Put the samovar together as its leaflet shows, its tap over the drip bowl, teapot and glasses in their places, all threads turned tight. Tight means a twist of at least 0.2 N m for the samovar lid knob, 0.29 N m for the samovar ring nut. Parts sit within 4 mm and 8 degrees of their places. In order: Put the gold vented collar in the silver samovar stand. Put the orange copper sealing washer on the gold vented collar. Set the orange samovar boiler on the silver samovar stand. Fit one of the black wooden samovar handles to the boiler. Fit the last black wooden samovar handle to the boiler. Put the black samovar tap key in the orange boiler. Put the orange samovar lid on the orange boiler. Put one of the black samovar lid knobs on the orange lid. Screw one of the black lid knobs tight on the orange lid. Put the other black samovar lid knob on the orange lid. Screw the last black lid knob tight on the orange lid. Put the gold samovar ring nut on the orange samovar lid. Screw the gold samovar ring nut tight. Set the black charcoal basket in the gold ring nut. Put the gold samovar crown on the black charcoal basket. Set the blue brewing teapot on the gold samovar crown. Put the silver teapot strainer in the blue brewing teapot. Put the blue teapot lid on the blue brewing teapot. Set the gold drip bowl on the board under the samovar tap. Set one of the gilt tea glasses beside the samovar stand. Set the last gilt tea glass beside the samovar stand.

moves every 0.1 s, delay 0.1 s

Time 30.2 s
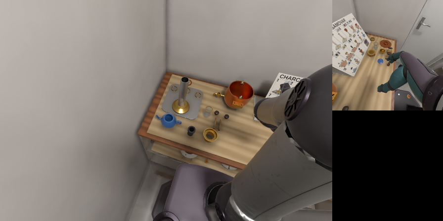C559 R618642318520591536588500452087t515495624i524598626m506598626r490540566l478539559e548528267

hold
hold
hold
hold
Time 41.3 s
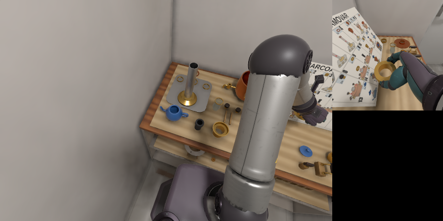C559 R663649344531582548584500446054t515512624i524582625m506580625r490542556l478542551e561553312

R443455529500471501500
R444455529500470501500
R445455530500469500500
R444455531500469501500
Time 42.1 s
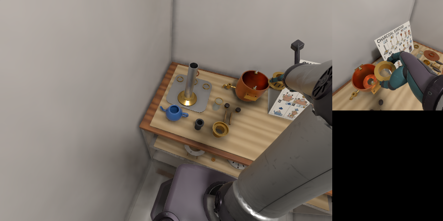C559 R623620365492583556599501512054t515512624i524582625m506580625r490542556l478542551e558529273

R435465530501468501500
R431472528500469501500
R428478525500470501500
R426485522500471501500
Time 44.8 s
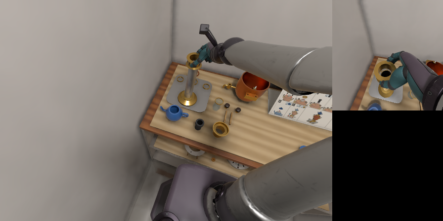C559 R537614384449583523543502590054t516512624i523582625m506580625r490543556l478542551e567530270

R500499498
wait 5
R502501499501500501500
R503504498502500501500t501523496
R503506498
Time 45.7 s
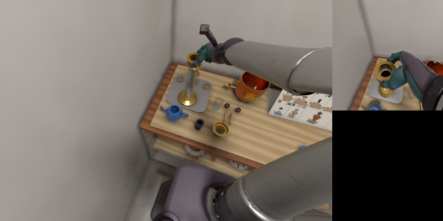C559 R537614384448582523543502590054t516512624i523582625m506580625r490543556l478542551e567530270

R502506498
R500505498
R500505498
R500503499
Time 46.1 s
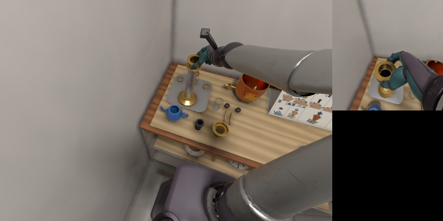C559 R537617384448582524543501590054t515512624i523582625m506580625r490543556l478542551e568530271

R501502499
R501500499
hold
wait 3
R501504498
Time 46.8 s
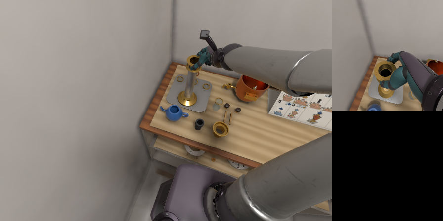C559 R537618384448582524543501590054t515512624i523582625m506580625r490543556l478542551e568530272

R500510498
R500519498
R500525499
R501533499
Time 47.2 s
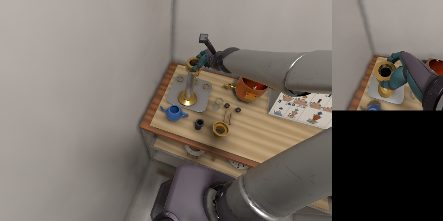C559 R537622384448582524543501590054t515512624i523582625m506580625r490543556l478542551e569531274

R501537499
R501541498
R500542498
R500542498
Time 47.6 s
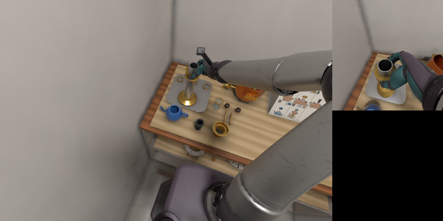C559 R537635384448582524543501590054t515512624i523582625m506580625r490543556l478542551e569534281

R500542499
R501542498
R501542498
R501542498
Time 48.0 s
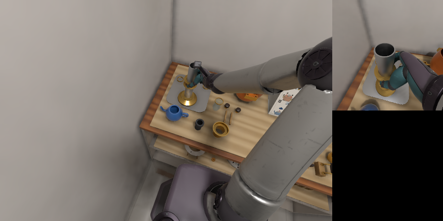C559 R537649384448582524543501590054t515512624i523582625m506580625r490543556l478542551e569539292

R501541499
R501539499
R500534499
R501527498
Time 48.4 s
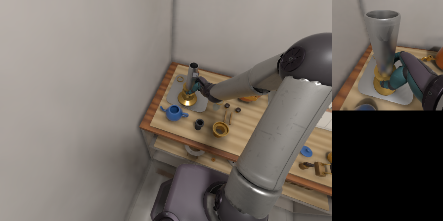C559 R537664384448582524543501590054t515512624i523582625m506580625r490543556l478542551e570546302

R501521498
R501515498
R500510499
R500505499
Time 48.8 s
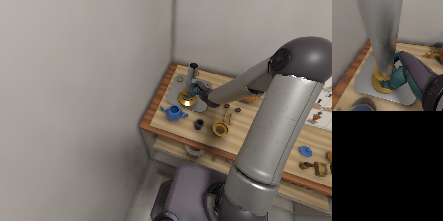C559 R537671384448582524543501590054t515512624i523582625m506580625r490543556l478542551e570552308

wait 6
Rt501512499i500495500m499494499
Rt499500500i500499500m500499500
Rt500498500i500502500m500502500
Rt500496500i500504500m500504500
Rt500490500i500511500m500511500r500499502l500499501
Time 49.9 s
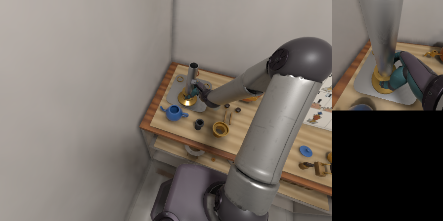C559 R537672384448582524543501590057t515510624i524583625m506581625r490543556l478542551e571553310

Rt500484500i500515500m500517500r500499504l501497503
Rt500488500i500511500m500513500l500499504
Rt500494500i500504500r500499506l500499503
Rm500501500l501499506
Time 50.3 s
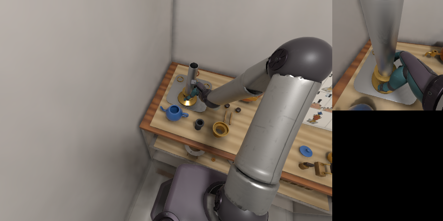C559 R537672384448582524543501590085t515496624i524597625m506596625r490542559l478540553e570553310

Rr500499505
R503496498r500499503
R506491497t500501500r500500502
R510484495r500500501
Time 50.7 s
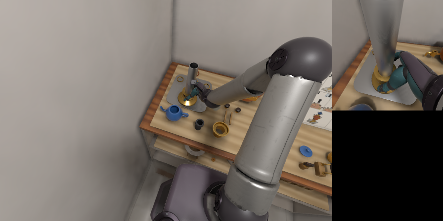C559 R537672384448582524543501590087t515496624i524597625m506597625r490540565l479539559e571552309

R514477492
R516475491
R515477492
R510483494
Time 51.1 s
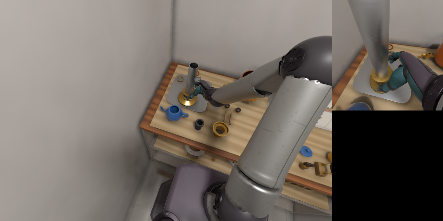C559 R541666382448582524543501590086t515497624i524597625m506597625r490540566l479539559e574548304

R506490497
hold
hold
hold
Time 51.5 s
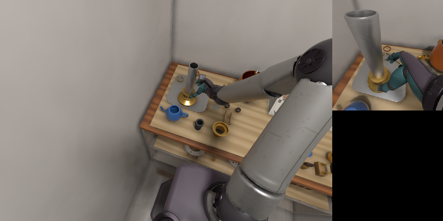C559 R544661381448582524543501590086t515497624i524597625m506597625r490540566l479539559e576545300

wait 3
Ri500501500m500499500
Rt500498500i498503500m499486498
Rt500495499i495506499m498460483
Rt500492499i493507499m499453464
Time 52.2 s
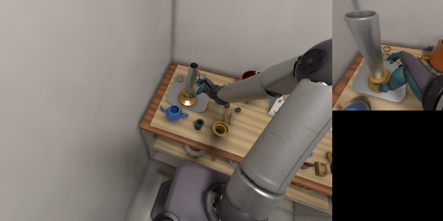C559 R544661381448582524543501590084t515496624i523599625m506590624r490540566l479539559e576545299

Rt500493499i494505499m501463453
hold
Ri498500500
Rm500499495
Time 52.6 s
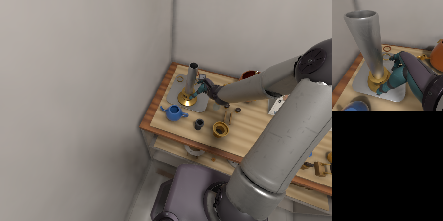C559 R544661381448582524543501590072t515488623i516605624m506545577r490540566l479539559e576545299

hold
R502494497499500499500t500511501i500488501
R506485495498501498500i500489501
R513473492495501496500t500514500i500487500
R522462489491500494500t500510496i500488489
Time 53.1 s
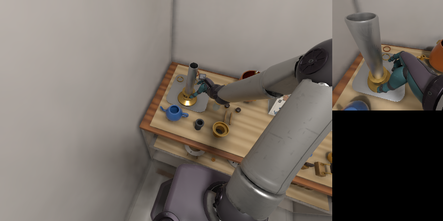C559 R544660381449583523543501590058t516496624i515595625m506544574r490540566l479539559e575544298

R527461491489497494500t500512489i500490490
R530465497490493497500t500505493i500496492
R531472503492490500500t499503494i499499495e552509475
R532474508494488502500t500502498i500499499e555517482
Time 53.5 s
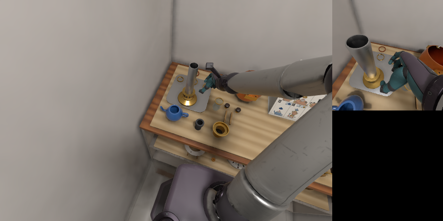C559 R552648378453588513542508591038t516510616i515583616m506544574r490540566l479539559e579538286

R531477517498483505500t500501498i500499498
R530480530504476508500t500504499i500497500
R526492545510473510500t500507499i501493499m500500497r500500498l500501498
R518507556515473510500t500500499i500500499m500499500r500500499l500500499
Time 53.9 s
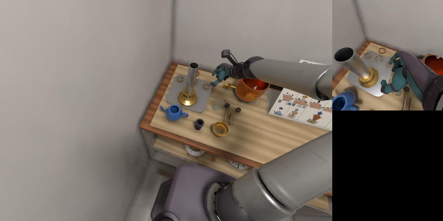C559 R562641383449586501524513596037t515511614i515582613m506544574r490540566l479539559e600547282

R506525561513481507500r500500501l500500501
R494538562508489504500t500497498m500500502
R485546560r500500501l500500501
R479550558
